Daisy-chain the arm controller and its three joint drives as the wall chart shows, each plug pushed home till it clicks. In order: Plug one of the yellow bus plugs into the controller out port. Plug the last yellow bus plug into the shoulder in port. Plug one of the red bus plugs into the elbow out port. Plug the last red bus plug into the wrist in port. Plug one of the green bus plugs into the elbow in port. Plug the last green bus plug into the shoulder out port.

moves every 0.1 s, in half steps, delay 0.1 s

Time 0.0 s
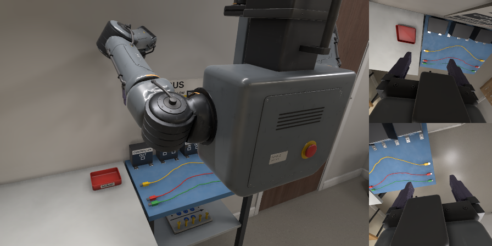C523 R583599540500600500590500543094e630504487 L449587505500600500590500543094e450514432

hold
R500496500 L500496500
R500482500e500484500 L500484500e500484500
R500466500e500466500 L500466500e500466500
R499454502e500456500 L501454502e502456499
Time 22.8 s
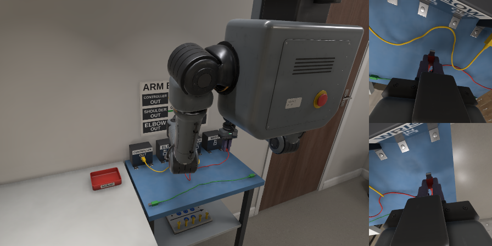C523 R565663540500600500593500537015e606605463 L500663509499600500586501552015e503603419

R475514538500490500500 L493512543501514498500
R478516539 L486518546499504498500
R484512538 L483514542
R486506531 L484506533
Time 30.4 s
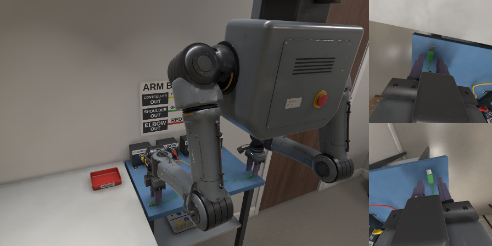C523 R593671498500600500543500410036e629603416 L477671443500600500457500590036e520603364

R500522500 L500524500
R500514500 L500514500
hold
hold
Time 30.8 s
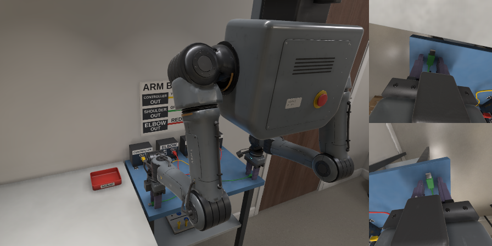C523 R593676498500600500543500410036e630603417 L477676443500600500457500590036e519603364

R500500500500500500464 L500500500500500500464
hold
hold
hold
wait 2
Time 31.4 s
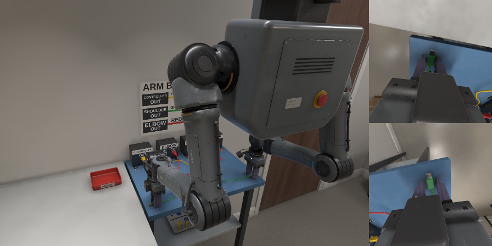C523 R593676498500600500543500410025e630603417 L477676443500600500457500590019e519603364

hold
hold
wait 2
R488480508500492500500 L502480514500508500500
R473458516500484500500 L503458532500516500500
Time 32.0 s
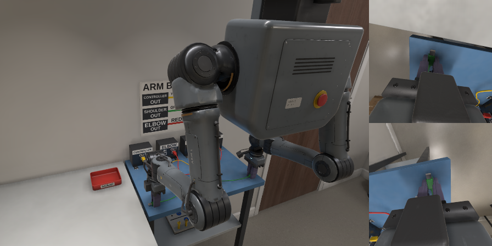C523 R593676498500600500543500410015e630603417 L477676443500600500457500590015e519603364

R452446530500482500500 L505446557500518500500
R440446538500478500500 L509446568499522498500
R443462535500464500500 L510464564499536498500
R453484526500452500500 L511484553500548500500
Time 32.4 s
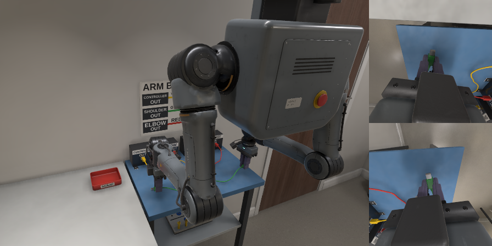C523 R582665505500600501558500419015e626605424 L479665456500600500473500596015e516605371

R449496525498444501500 L514496556500556500500
R436498532498442501500 L514498571500558500500
R426496539501442502500 L514496581500558500500
R428498539500442500500 L516498581500558500500
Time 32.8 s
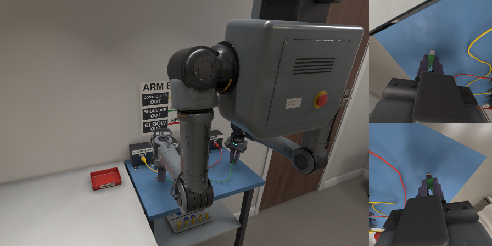C523 R569663511500600500587500450015e619608434 L482663470500600500516500599015e511608382

R429500536500442500500 L518500578499558498500
R427498537501442502500 L516498581499558498500
R425498537501442502500 L517498583502558499500
R425498537500442500500 L516498581502558499500
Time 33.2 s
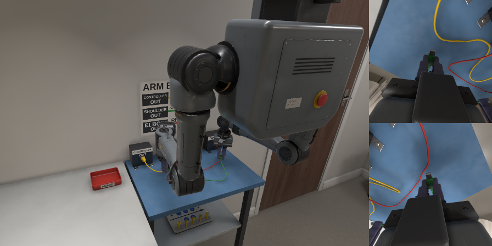C523 R553663520500600500600500493015e610608448 L486663487500600499558500582015e506608399

R429498536500442500500 L515498577500558500500
R435498535500444500500 L514498573500554500500
R448502531501458502500 L508502560502540499500
R461506530499474502500 L501506549502526499500
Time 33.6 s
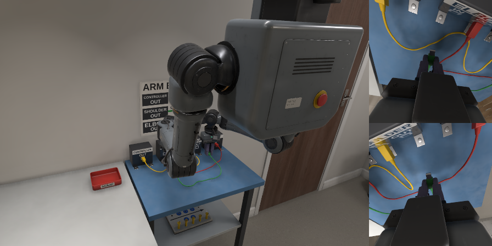C523 R538663528500600500593499536015e600604463 L489663504500600500586500551015e501604415

R470514533498488501500 L492514544500512500500
R474518542 L484518546
R480514541 L480514541
R484506532 L484506532
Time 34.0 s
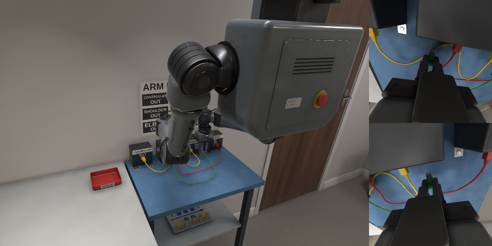C523 R532666536500600499590500543015e595599474 L486666514500600500590500544015e496600426

R490502517 L490502517
hold
R500500500
hold
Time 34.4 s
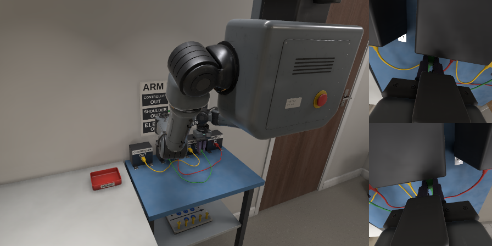C523 R530667539500600500590500543015e592596479 L485667518500600500590500544015e494597431

hold
R498500507 L497500505
R494500510 L496500509
R493498512e497490518 L495498512
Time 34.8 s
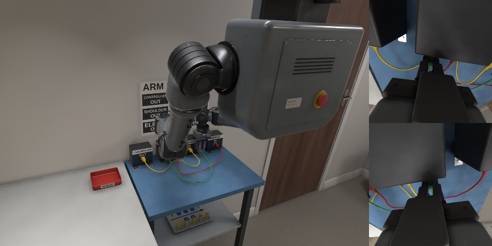C523 R530667540500600500590500543015e592596480 L484667518500600500590500544015e494597431

R495498512 L495498512e490490515
R497500511 L496500509
R494500510 L494500510
R494500510 L494500510
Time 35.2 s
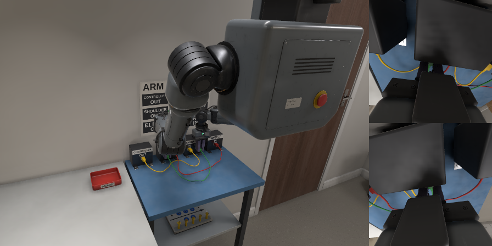C523 R529667543500600499590500543015e591594483 L483667520500600500590500544015e492595434

R494500510 L496500509
L498500507
R499500504
hold
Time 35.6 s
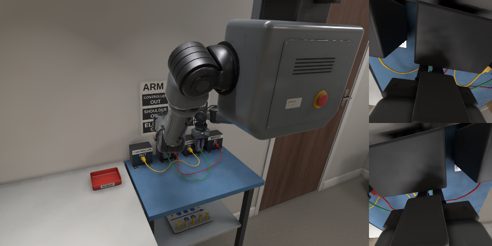C523 R528667544500600499590500543015e590593485 L483667522500600500590500544015e491594436

hold
R496500507 L496500507
R495500512 L495500512
R494500514 L494500514
R492500517 L494500516
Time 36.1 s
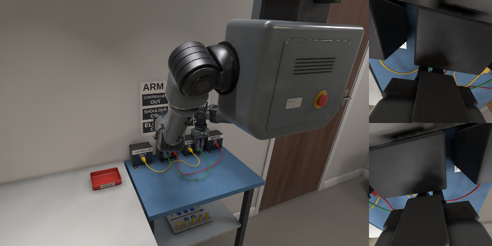C523 R528667544500600499590500543015e589592485 L482667522500600500590500544015e491593437

R492500517 L492500517
R494500514 L494500514502502499500
R493500512502500501500
hold
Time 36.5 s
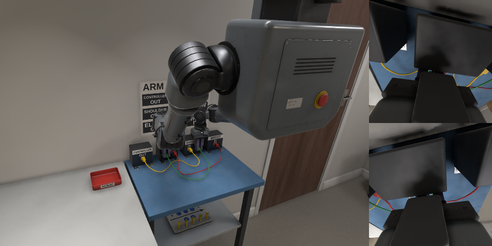C523 R527667545501600499590500543015e588590487 L482667523500600500590500543015e490592439

hold
R496500507 L498500507
R499500502 L499500504
R500500500 L501500502
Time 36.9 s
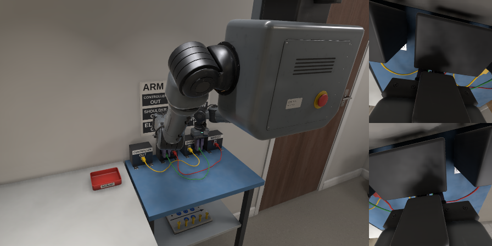C523 R527667545500600499590500543015e588591487 L482667523500600500590500543015e491592438

R500500500 L502500499
R499500498 L502500499500500500500
hold
hold
R499500498500500500515 L502500499500500500514
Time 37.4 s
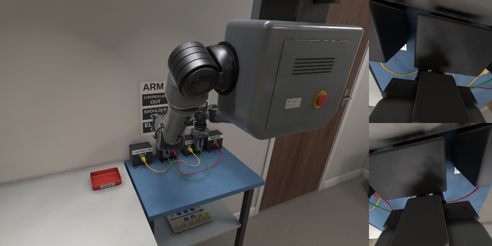C523 R527667545500600500590500543015e589592486 L482667523500600500590500543015e491593437

R499500498500500500512 L502500499500500500512
hold
hold
hold
R502500499
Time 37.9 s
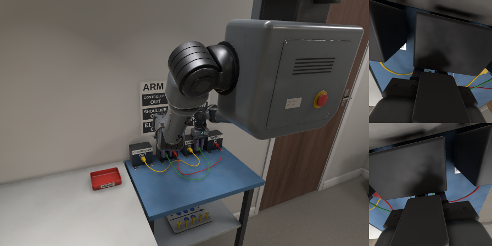C523 R527667545500600500590500543029e589592486 L482667523500600500590500543029e491593437

R504488493500500500509 L504490493500500500509
R511468480 L511470478
R512468478 L512468476
R507486488e503514474 L504484486
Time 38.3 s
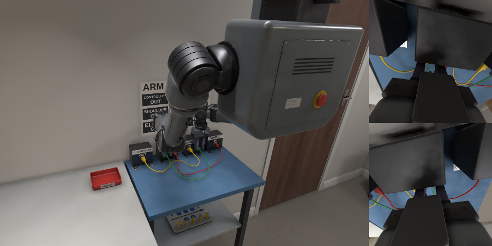C523 R528663543500600500590500543032e590594482 L483663521500600500590500543034e493595434

R500496500e498510480
Re497508482
L500500500
Re499504488
